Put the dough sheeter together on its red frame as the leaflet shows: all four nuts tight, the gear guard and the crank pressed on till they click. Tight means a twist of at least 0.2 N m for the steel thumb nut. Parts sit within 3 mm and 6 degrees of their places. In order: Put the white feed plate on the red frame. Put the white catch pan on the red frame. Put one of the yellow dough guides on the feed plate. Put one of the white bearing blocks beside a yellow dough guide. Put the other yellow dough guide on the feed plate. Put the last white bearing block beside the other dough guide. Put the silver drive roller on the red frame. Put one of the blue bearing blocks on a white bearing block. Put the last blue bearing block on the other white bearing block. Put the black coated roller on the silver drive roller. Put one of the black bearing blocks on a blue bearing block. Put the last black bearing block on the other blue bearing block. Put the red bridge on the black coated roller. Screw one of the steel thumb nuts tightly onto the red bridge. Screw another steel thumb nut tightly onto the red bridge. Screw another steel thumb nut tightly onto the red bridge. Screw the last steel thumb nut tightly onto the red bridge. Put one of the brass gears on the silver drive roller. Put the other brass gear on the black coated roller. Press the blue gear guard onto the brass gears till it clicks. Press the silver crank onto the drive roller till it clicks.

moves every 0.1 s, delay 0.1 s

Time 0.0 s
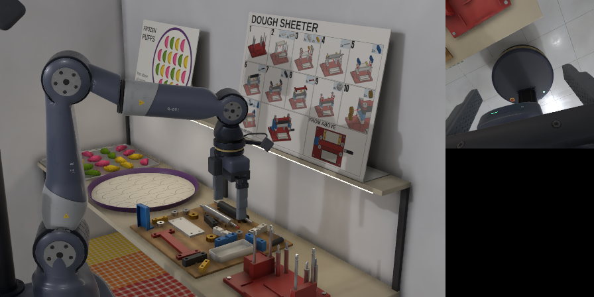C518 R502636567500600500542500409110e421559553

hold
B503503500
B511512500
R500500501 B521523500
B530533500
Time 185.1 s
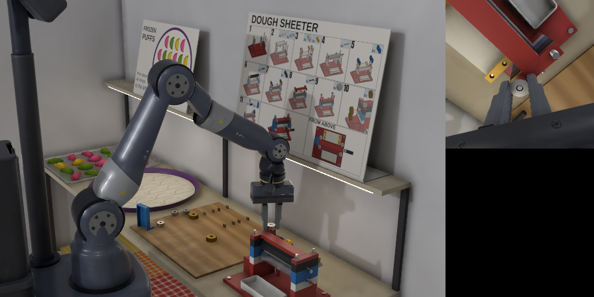C518 R531680635500600501400500493023e467572608

R499499499500485500504
hold
hold
hold
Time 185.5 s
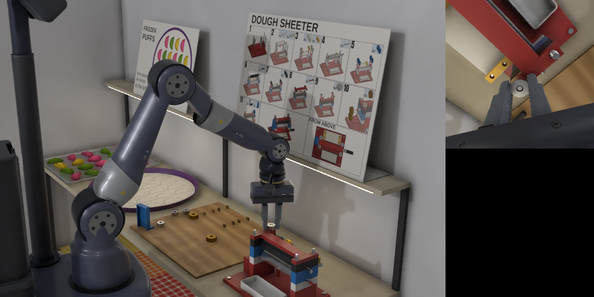C518 R531680634500600501401500488023e467572607

R499499500500499500511
hold
hold
R500500499
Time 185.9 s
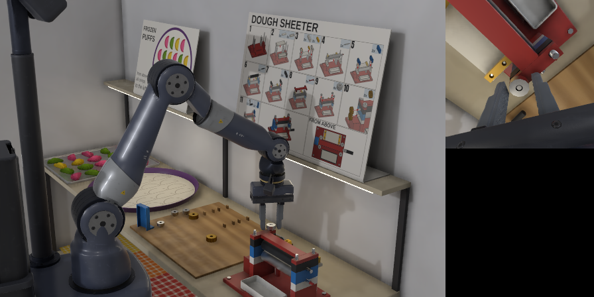C518 R531679635500600501401500487034e467572608

hold
hold
R500493499
R499487500500499500500
R497488501500495500500
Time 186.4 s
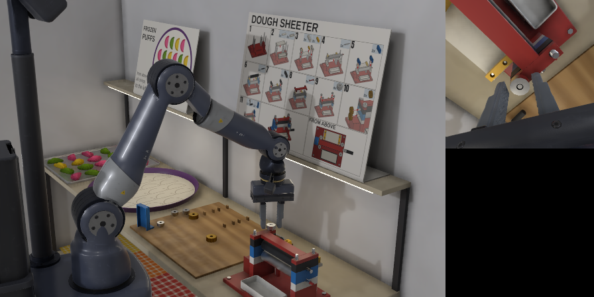C518 R531677635500600501401500486034e466571607

R494494504500490500500
R488497510500483500500
R480499518500477500500
R470500526500473500500
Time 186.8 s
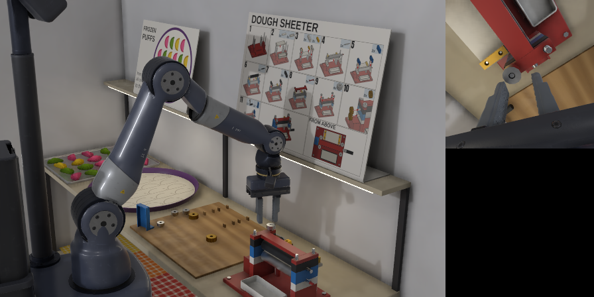C518 R528675638500600500405500468034e464570608

R463501532500470500503
R460502535501469500500
R459503536501470500500
R458504537500471500500
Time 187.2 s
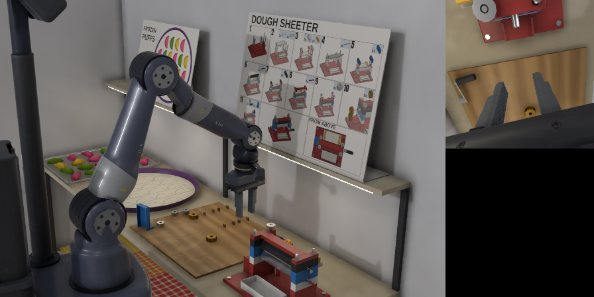C518 R512676652500600501429501430037e457568612

R458505538500471500504
R458506538500471501500
R458506537500471501500
R458506538501472500500
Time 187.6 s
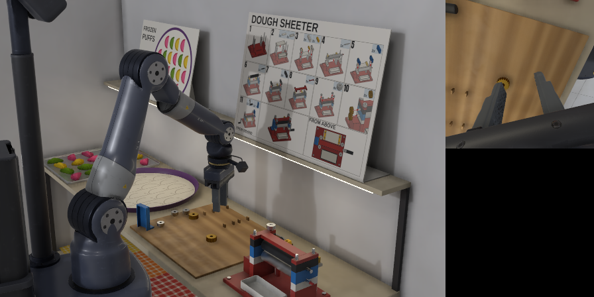C518 R493679669500600500466500406041e450567618

R457507538501472500504
R457508538500471501500
R459508537500472501500
R459509537501472501500
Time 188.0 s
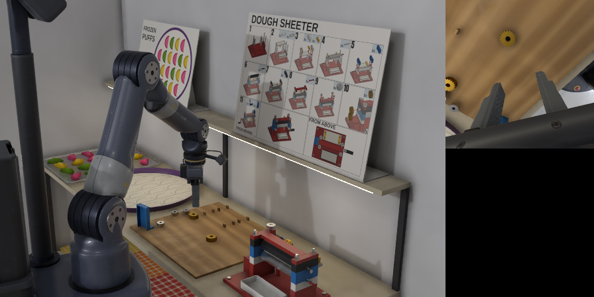C518 R473683688500600500513500401045e443570629

R458510538501471500500
R459512537500471500500
R462513534500471501500
R466514530501472501500
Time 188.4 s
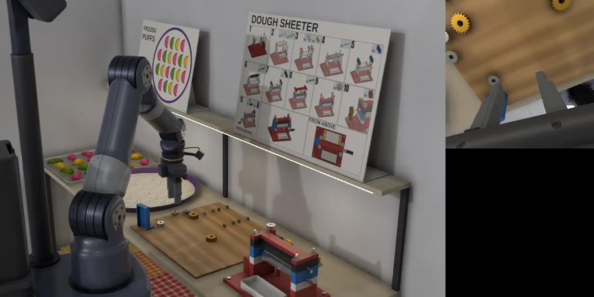C518 R457687702501600500549499413045e439574638

R473514524501476500500
R482513516501482500500
R490511509500489501500
R496506503500495501500
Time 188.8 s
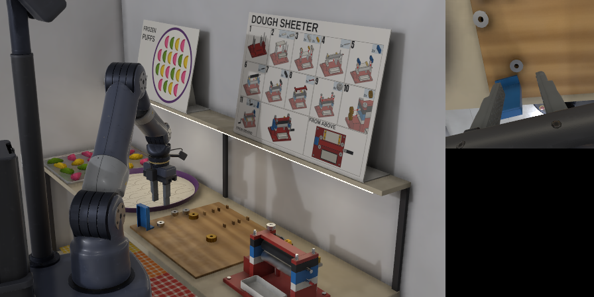C518 R446693711500600500575500434045e434580647

hold
hold
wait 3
R501499499
hold
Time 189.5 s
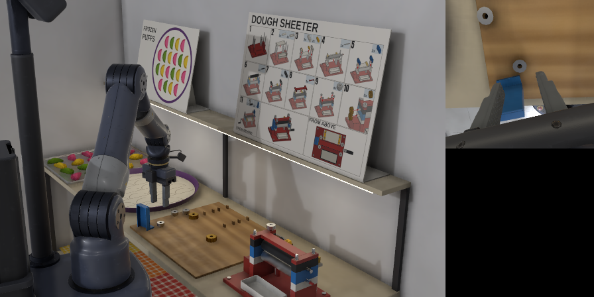C518 R446694712500600500576500435045e434581648

hold
hold
R500508499501500499497
R500517499
R499527498
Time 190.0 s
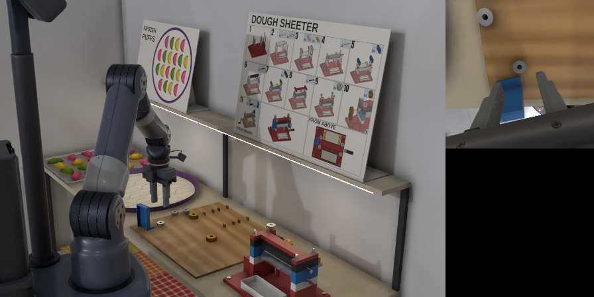C518 R446696712500600501576500435042e434581649

R499531499
R500528499
R500521500
R500515499
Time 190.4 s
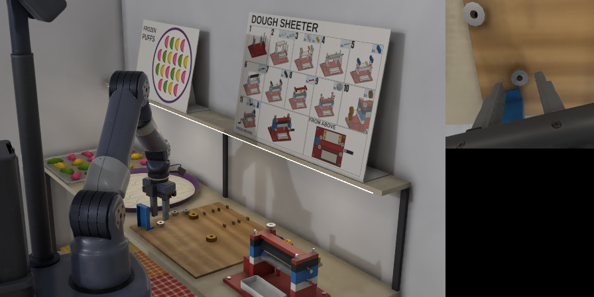C518 R446709712501600501576500435042e435588656

R500511499
R500505499
hold
R500499499
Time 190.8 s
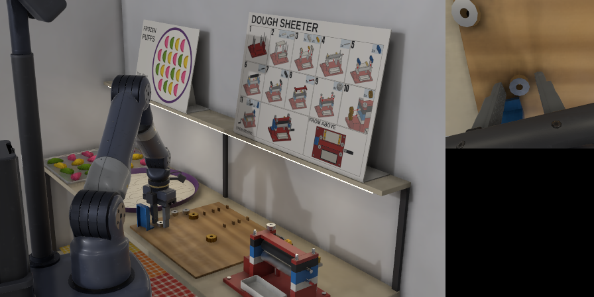C518 R446713712501600501576500435042e436590657

R500499499500500500473
hold
hold
hold
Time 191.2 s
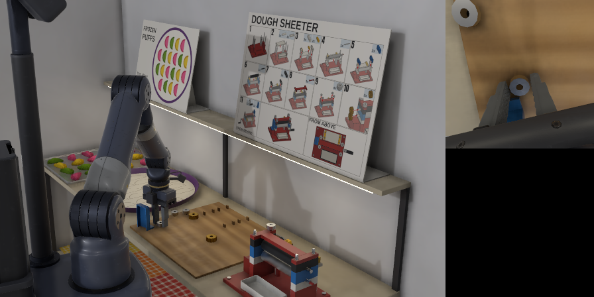C518 R446713712501600501576500435026e436590657

hold
hold
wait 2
R501489499500497500500
R503478496500493500500
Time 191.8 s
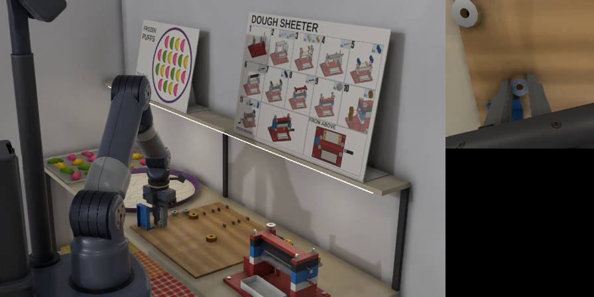C518 R446713712501600501577500436022e436590657

R509469488500485500500
R517466478500476500500
R525467470500471500500
R530470464499469500500
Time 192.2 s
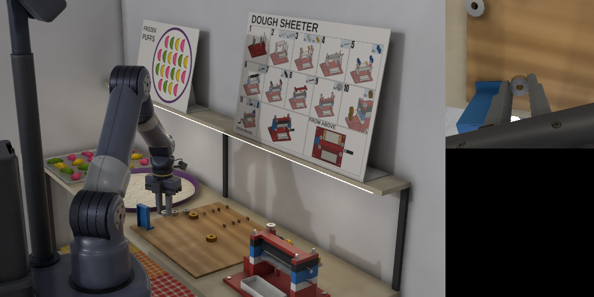C518 R451700706500600501591500459022e436582649

R532474461499470500500
R534476459499470499500
R535479458499471499500
R535481458499471500500
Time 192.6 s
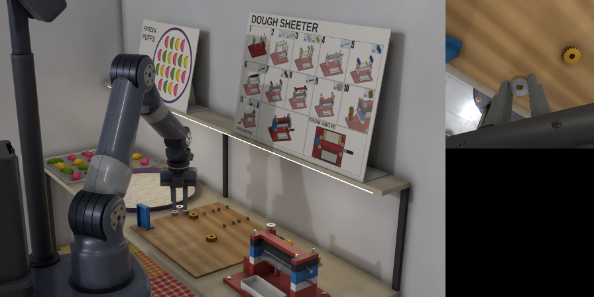C518 R468688687501600501600499508022e442570631

R536482457500471500500
R536483457500471500500
R537484457499471499500
R537485456499471499500
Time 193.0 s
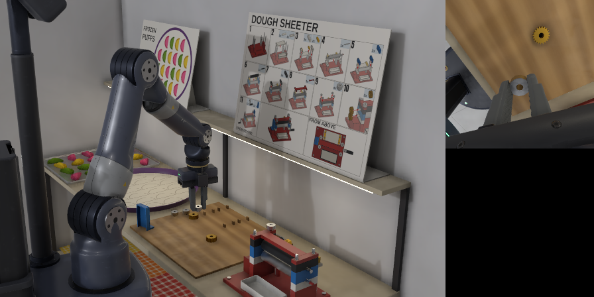C518 R481681671500600501590500544022e444567621

R537486456500471499500
R537487457500471500500
R537488456499471500500
R537489456499470499500
